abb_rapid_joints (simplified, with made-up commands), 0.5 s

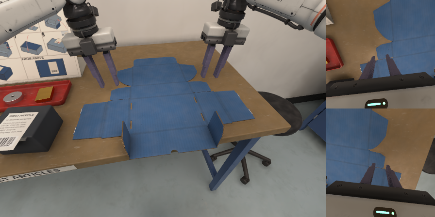R joints 102 27 -97 51 -76 94 -157, 608 -233 66, 0 10 -100, 4 -99 -10, 40. L joints 97 19 -85 56 96 -97 40, 593 134 65, 0 -10 -100, 4 -99 10, 40. Torso joints 204. Base. Head -6 46. Camera 149 -9 374, 69 -7 -72, -10 -99 0
T_ROB_R: MoveAbsJ [102.4,26.7,-96.5,51.3,-75.7,94.1,-157.2], v10, fine, tool0;
T_ROB_R: g_MoveTo 40.4;
T_ROB_L: MoveAbsJ [97.3,19.1,-84.7,56.4,95.7,-96.7,40.5], v10, fine, tool0;
T_ROB_L: g_MoveTo 40.2;
Set_torso [203.9];
Set_base [0.0,0.0,0.0];
Set_head [-6.0,46.0];

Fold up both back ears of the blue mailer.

T_ROB_R: MoveAbsJ [97.3,24.6,-97.3,48.8,-77.3,89.5,-158.2], v150, fine, tool0;
T_ROB_L: MoveAbsJ [93.7,17.1,-88.5,53.6,95.2,-91.1,38.9], v150, fine, tool0;
Set_torso [201.9];
Set_base [-0.1,0.0,0.0];
Set_head [-6.2,46.0];
